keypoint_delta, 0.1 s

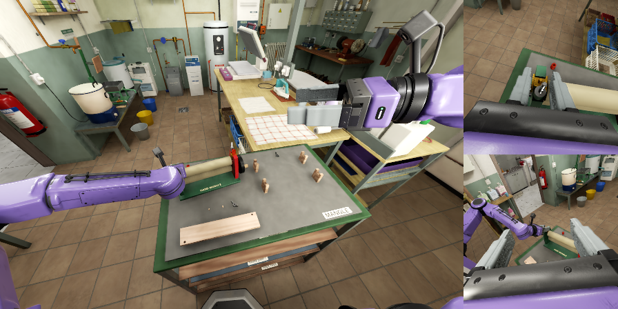R 127 133 277, -88 25 40, 43 5 90, 94. L -242 482 423, -29 57 76, 93 0 36, 33. Base. Camera 1502, 0 69 72, 100 0 0

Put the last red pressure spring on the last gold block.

R500500500 L496462505511505497509503503 B500500500
